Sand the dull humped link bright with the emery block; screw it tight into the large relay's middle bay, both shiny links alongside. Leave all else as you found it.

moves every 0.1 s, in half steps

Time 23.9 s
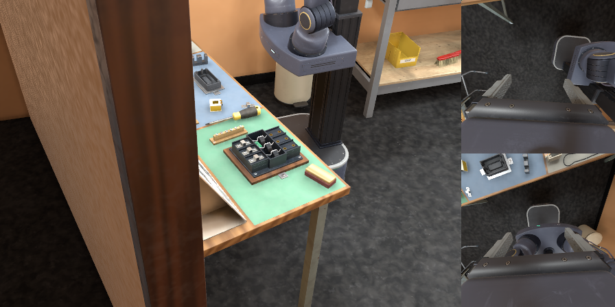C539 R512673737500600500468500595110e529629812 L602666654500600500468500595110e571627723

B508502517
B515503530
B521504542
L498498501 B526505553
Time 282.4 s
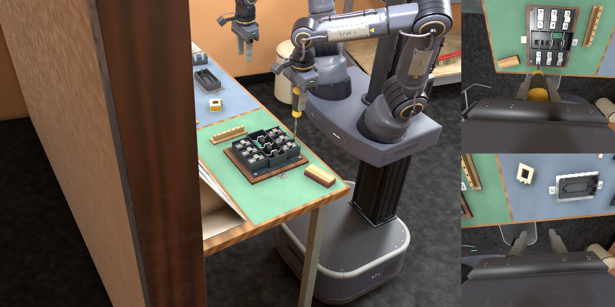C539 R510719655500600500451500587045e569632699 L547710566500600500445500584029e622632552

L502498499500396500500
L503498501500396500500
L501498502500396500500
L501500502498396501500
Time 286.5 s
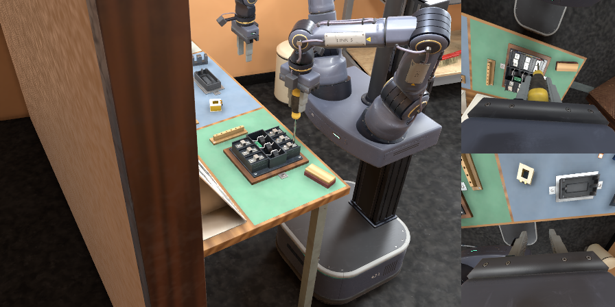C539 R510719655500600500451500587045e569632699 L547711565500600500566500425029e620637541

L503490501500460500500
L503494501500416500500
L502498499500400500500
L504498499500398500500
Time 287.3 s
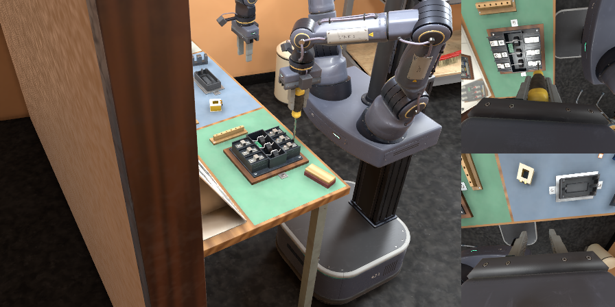C539 R510719655500600500451500587045e569632699 L547710565500600500590500543029e621634547

L504498500500394500500
L504500500500398500500
L503500501500398500500
L503498501500398500500
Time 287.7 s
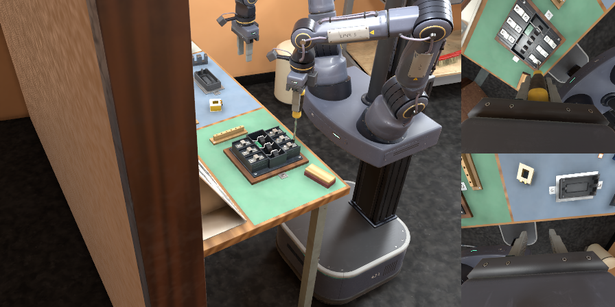C539 R510719655500600500451500587045e569632699 L547710565500600500532500595029e622633549

L503498501500396500500
L503498503500394500500
L501498504500398500500
L501498502500398500500
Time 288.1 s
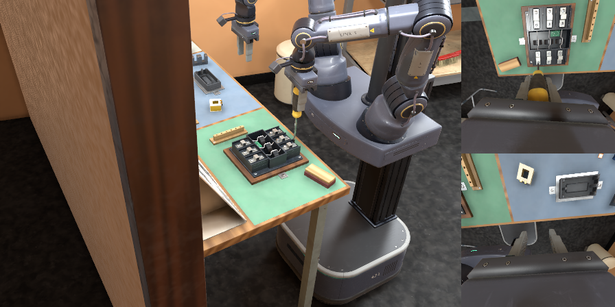C539 R510719655500600500451500587045e569632699 L547710566500600500454500589029e622632552

L503498501500396500500
L503498501500396500500
L501500502500396500500e498500501
L501500502500396500500
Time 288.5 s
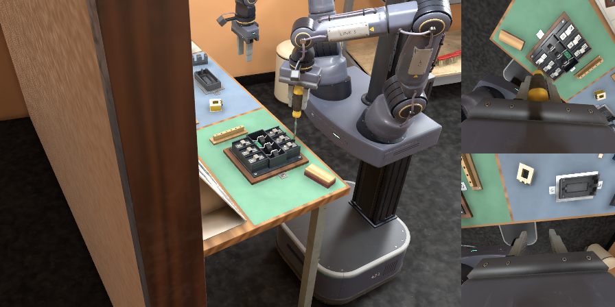C539 R510719655500600500451500587045e569632699 L547710566500600500404500529029e622632553

L500498500500398500500
L501496502498396501500
L502498499498396501500
L502500499501404502500
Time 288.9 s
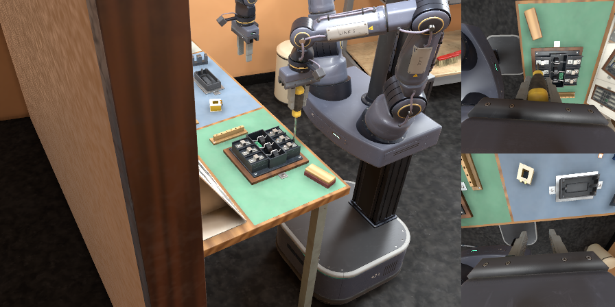C539 R510719655500600500451500587045e569632699 L547710566501600500413500451029e621631555

L503498501501442502500
L503498501500480500500
hold
hold
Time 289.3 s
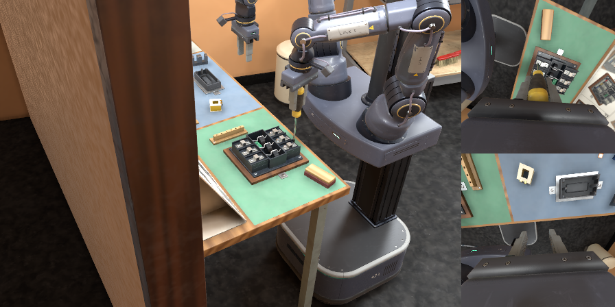C539 R510719655500600500451500587045e569632699 L547710566500600500428500430029e622631555

L502506499
L503512501500508500500
L503508501500544500500
L503506501500584500500
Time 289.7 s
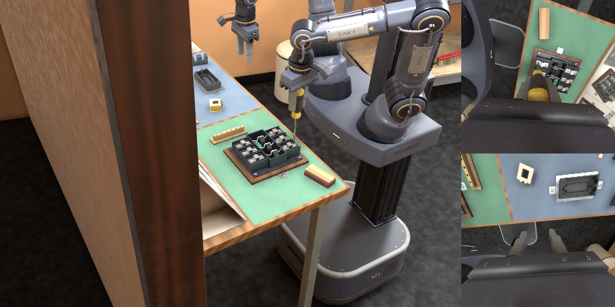C539 R510719655500600500451500587045e569632699 L547711566500600500419500442029e621631555

L504506500500600500500
L504506499500606500500
L504506499500606500500
L504506499500606500500
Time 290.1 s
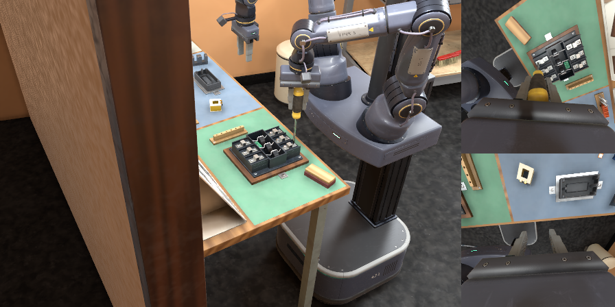C539 R510719656500600500451500587045e569632699 L547711566500600500401500515029e621632553

L504506499500606500500
L504506499500606500500
L504506499500606500500
L502506499498606501500
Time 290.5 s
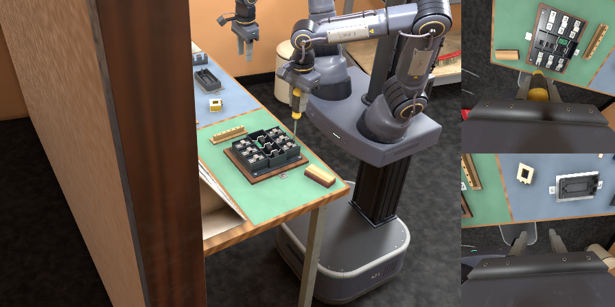C539 R510719655500600500451500587045e569632699 L547711566500600500442500581029e622632552

L502506499498606501500
L501506497500604500500
L501506497500604500500
L501506497501606502500
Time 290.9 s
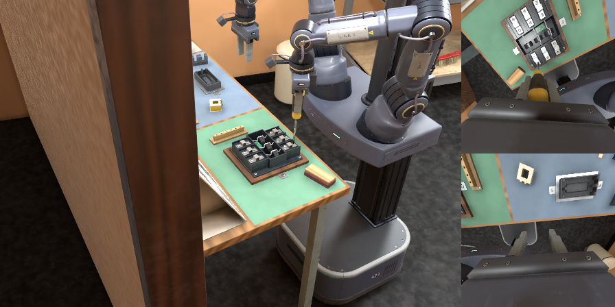C539 R510719655500600500451500587045e569632699 L547711566500600500518500598029e621633550

L501506497501604502500e500508483
L502506499499606503500
L500506500498604501500
L500506500500604500500
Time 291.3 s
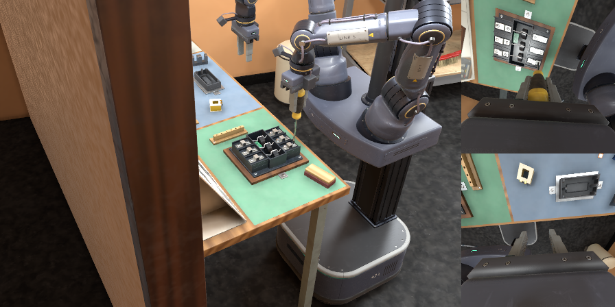C539 R510719655500600500451500587045e569632699 L547711565500600500582500557029e621635547

L500506500500606500500
L502506499501608502500
L503506501501608502500
L501506502501604502500
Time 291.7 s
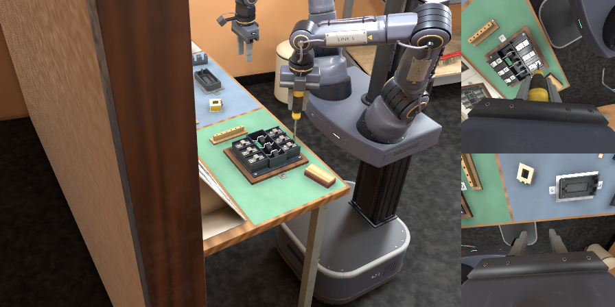C539 R510719655500600500451500587045e569632699 L547711565500600500598500480029e620636544

L501506502500606500500
L501504502500600500500
L503498501501562502500
L503490501503516501500
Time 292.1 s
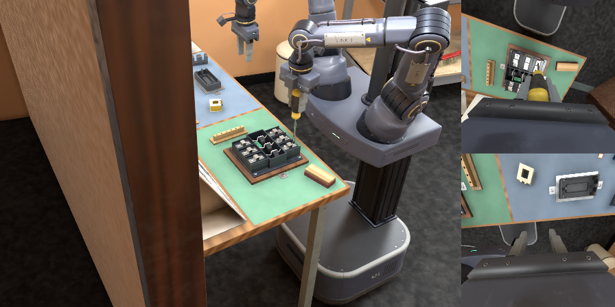C539 R510719655500600500451500587045e569632699 L547711565500600500566500425029e620637541

L503490501500460500500
L502494499500416500500
L502498499500400500500
L504498499500398500500
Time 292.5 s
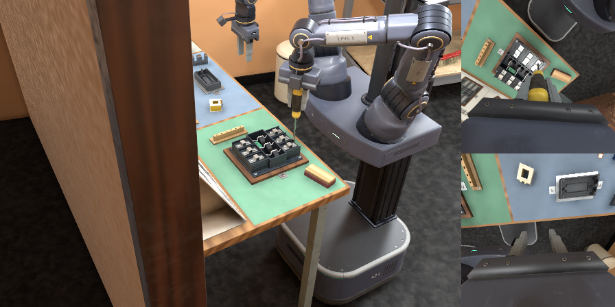C539 R510719655500600500451500587045e569632699 L547710565500600501594500466029e621636544

L504498499498396501500
L503498501500398500500
L503500501500396500500e500498504
L503500501500396500500
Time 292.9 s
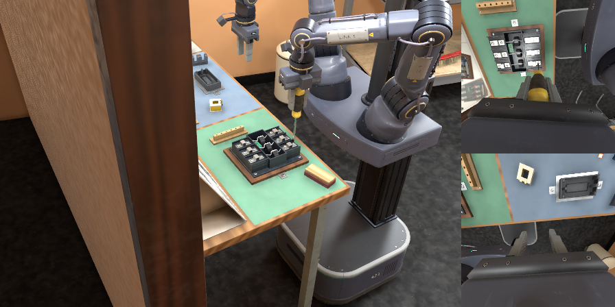C539 R510719655500600500451500587045e569632699 L547710565500600500590500544029e621635546

L504498500500396500500
L504498500500398500500
L503498501500396500500
L503498501500396500500
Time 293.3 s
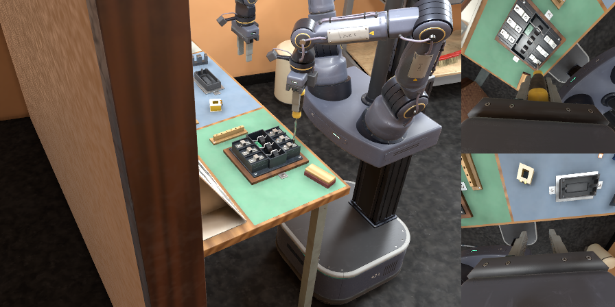C539 R510719655500600500451500587045e569632699 L547710565500600500532500595029e622634549

L503498501500394500500
L503498501500394500500
L503498501500398500500
L501500502500396500500
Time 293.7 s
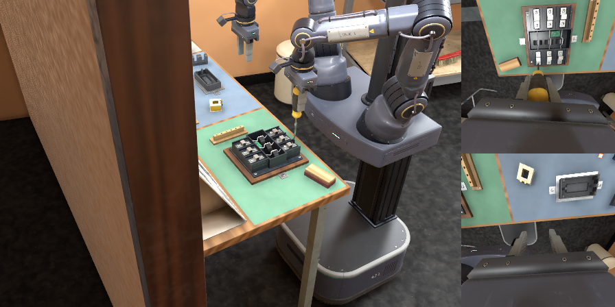C539 R510719655500600500451500587045e569632699 L547710566500600500454500589029e622633551

L501500502500398500500
L501498502500394500500
L503498501499394503500
L503498501499396503500
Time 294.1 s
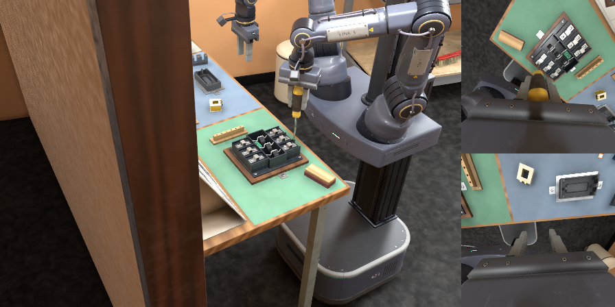C539 R510719655500600500451500587045e569632699 L547710566500600500404500529029e622632553

L501498502500396500500
L500498500500396500500
L500500500500394500500
L503498501500402500500
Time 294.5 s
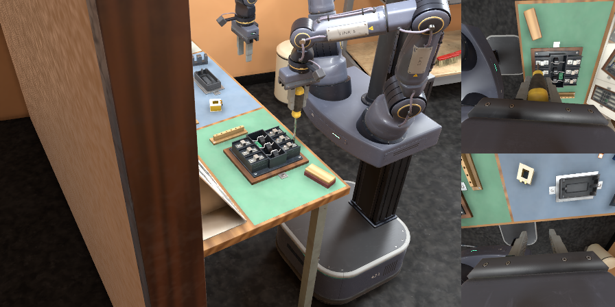C539 R510719655500600500451500587045e569632699 L547710566501600500413500452029e621631555

L503498501500442500500
hold
L502498499500498500500
hold
L503500501
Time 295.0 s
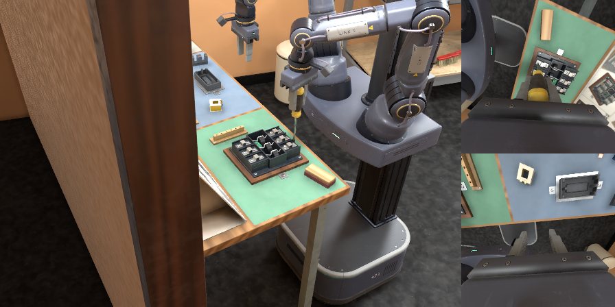C539 R510719655500600500451500587045e569632699 L547710566501600500428501431029e621631556

L503506501
L501512502501506502500
L502510499501542502500
L503504501500584500500
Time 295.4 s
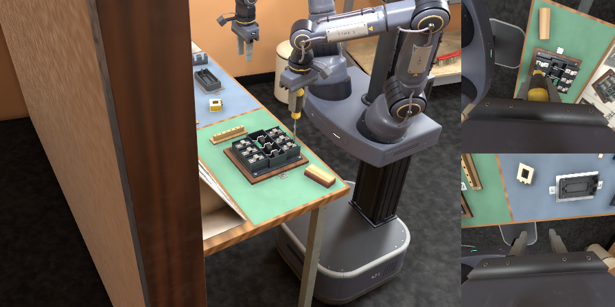C539 R510719655500600500451500587045e569632699 L547711566500600500419500441029e621631555

L504504500500602500500
L504504499500606500500
L504506499500604500500
L504506499500604500500
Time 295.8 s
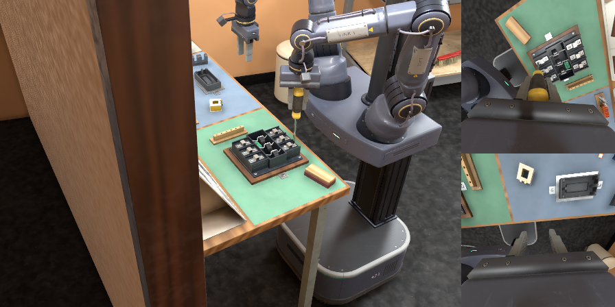C539 R510719656500600500451500587045e569632699 L547711566500600500401500515029e621632554

L504506499500606500500e500506483
L504504499500606500500
L503506497500606500500
L503506497500604500500
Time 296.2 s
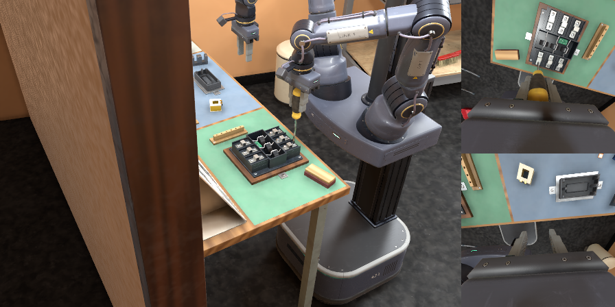C539 R510719655500600500451500587045e569632699 L547711566500600500442500581029e621633551

L501506497498606501500
L502504499499606503500
L501506497501606502500
L501506497501606502500
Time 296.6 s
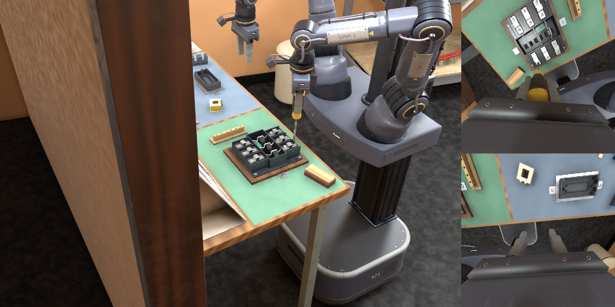C539 R510719655500600500451500587045e569632699 L547711566500600500518500598029e621634549

L500506500498604501500
L500504500498604501500
L500506500501606502500
L502506499501606502500
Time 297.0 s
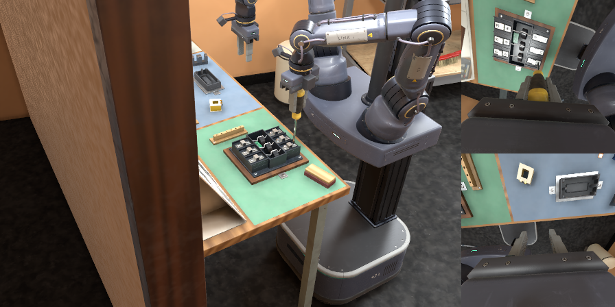C539 R510719655500600500451500587045e569632699 L547711565500600500582500557029e621635547

L500506500501606502500
L500504500501604502500
L501506502501604502500e496512478
L501506502501608502500
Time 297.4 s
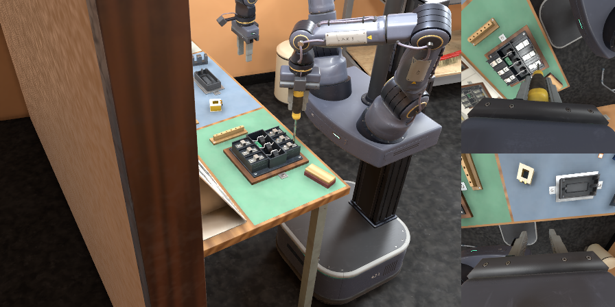C539 R510719655500600500451500587045e569632699 L547711565500600500598500481029e620636543

L501506502502606499500
L501504502502596499500
L503498501501560502500
L504490500501518502500
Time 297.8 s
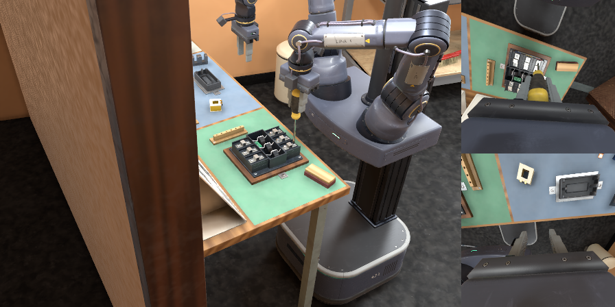C539 R510719655500600500451500587045e569632699 L547711565500600500566500425029e619638540

L503490501500460500500
L503494501500416500500
L502498499500400500500
L502498499500396500500
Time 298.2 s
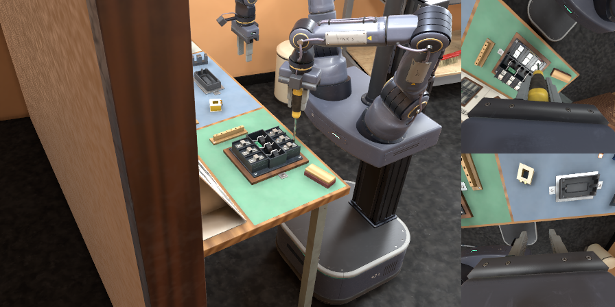C539 R510719655500600500451500587045e569632699 L547710565500600500594500467029e620636543

L502498499500396500500
L504498500500398500500
L504498500500396500500
L503498501500396500500
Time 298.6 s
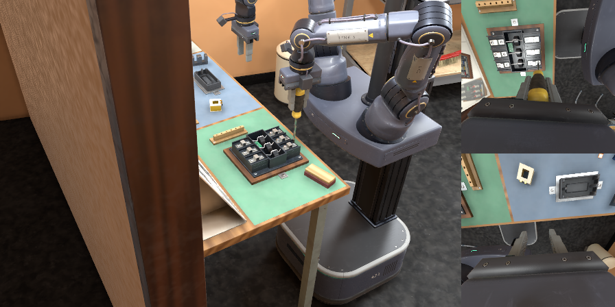C539 R510719655500600500451500587045e569632699 L547710565500600500590500545029e621635546

L503500501500398500500
L503500501500396500500
L503498501500398500500
L503498501500398500500
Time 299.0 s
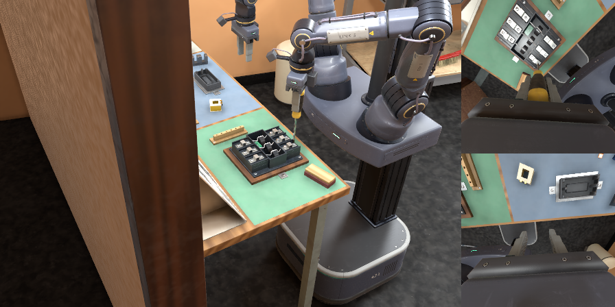C539 R510719655500600500451500587045e569632699 L547710565500600500532500595029e622633549

L503498501500396500500
L503498501500396500500
L503498501500396500500
L503498501500396500500
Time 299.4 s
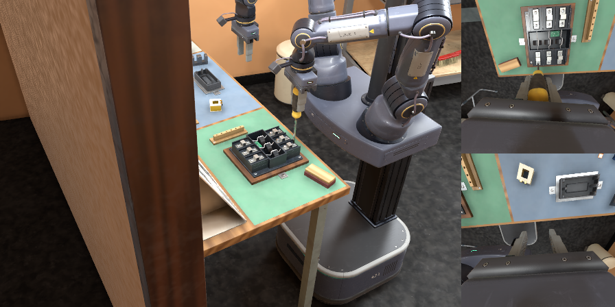C539 R510719655500600500451500587045e569632699 L547710566500600500454500589029e622632551

L501498502500396500500
L501498502500396500500
L501500502500396500500
L503500501500396500500
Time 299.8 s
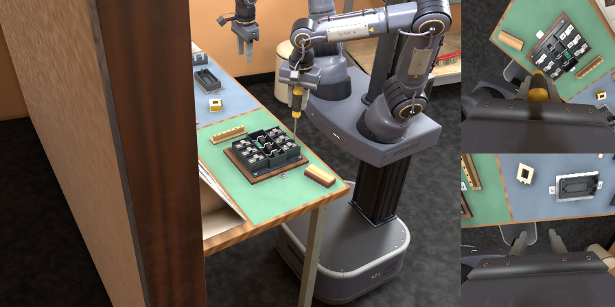C539 R510719655500600500451500587045e569632699 L547710566500600500405500530029e622632553

L503498501500394500500
L501498502498396501500
L500498500498396501500
L500498500500404500500
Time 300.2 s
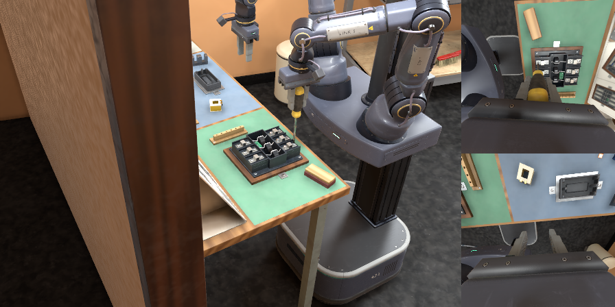C539 R510719655500600500451500587045e569632699 L547710566501600500412500453029e621631555

L500498500501438502500e499502498
hold
L504498500500498500500
hold
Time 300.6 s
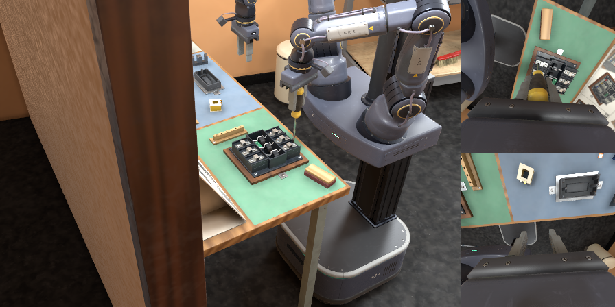C539 R510719655500600500451500587045e569632699 L547710566500600500428500431029e621631555

hold
L502500499500500500500
L503502501
L503506501
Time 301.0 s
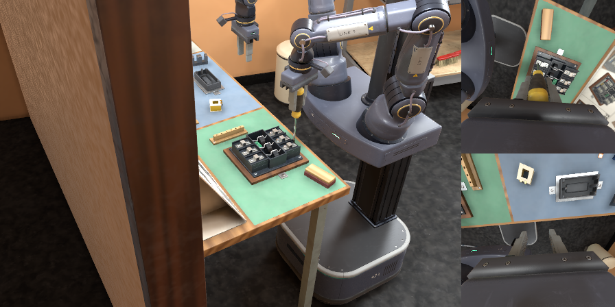C539 R510719655500600500451500587045e569632699 L547711566500600500428500431029e621631555

L503510501500506500500
L504508499500544500500
L504504500500584500500
L504506500500602500500
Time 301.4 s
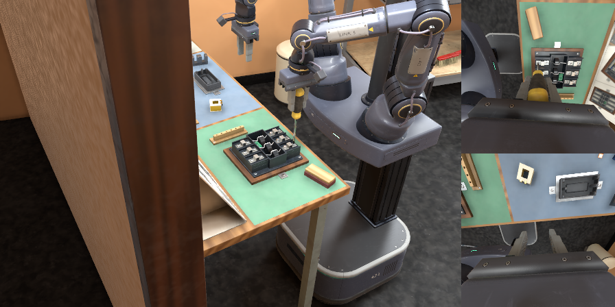C539 R510719655500600500451500587045e569632699 L547711566500600500406500466029e621631554

L504506499500604500500
L504506499500606500500
L504506499500606500500
L504506499500606500500
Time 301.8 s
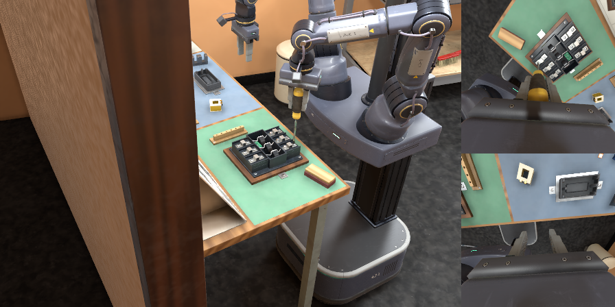C539 R510719656500600500451500587045e569632699 L547711566500600500410500543029e622632553

L504506499500606500500
L502506499500606500500
L501506497500606500500
L501506497500606500500
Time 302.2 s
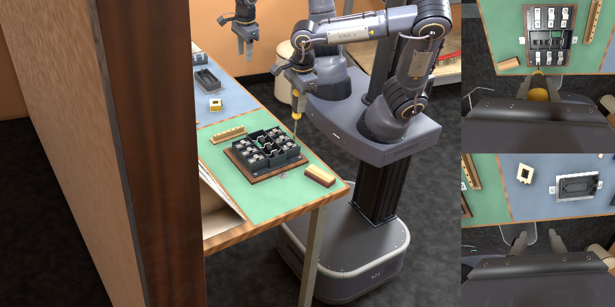C539 R510719656500600500451500587045e569632699 L547711566500600500469500595029e621633551

L502506499500604500500
L502506499498604501500
L502506499501606502500
L501506497501606502500e499508481
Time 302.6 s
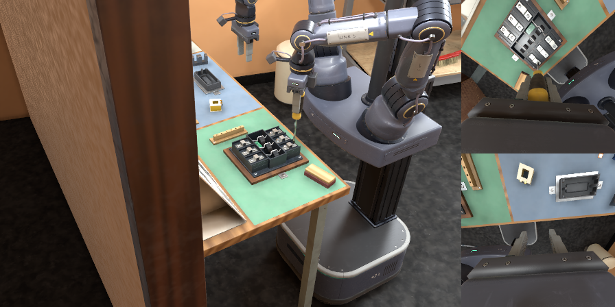C539 R510719655500600500451500587045e569632699 L547711565500600500546500589029e621634549

L500506500500608500500
L500506500500604500500
L500506500501608502500
L502506499501604502500
